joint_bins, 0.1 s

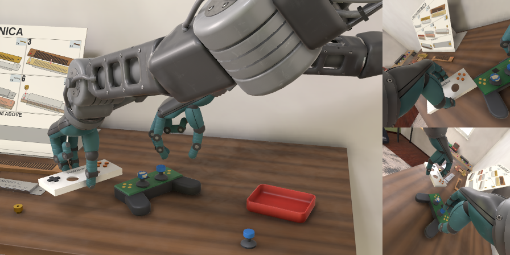R joints -2 13 -23 103 -3 -61 24, 481 -139 84, 0 0 -100, 100 8 0, 37, tips 15 21 124, 24 73 126, 7 73 125, -10 40 66. L joints 51 7 -74 49 47 -36 10, 631 -21 75, 0 0 -100, -80 59 0, 51, tips 15 -12 125, 24 -78 125, 6 -78 125, -10 -42 56. Torso joints 621. Camera 242 800 496, 21 -91 -35, -98 -22 0

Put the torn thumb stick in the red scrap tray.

142 127 119 115 126 126 140 101 128 128 128 128 128 128 128 128 128 128 128 128 130 126 129 121 135 130 119 97 128 128 128 128 128 128 128 128 128 128 128 128 128
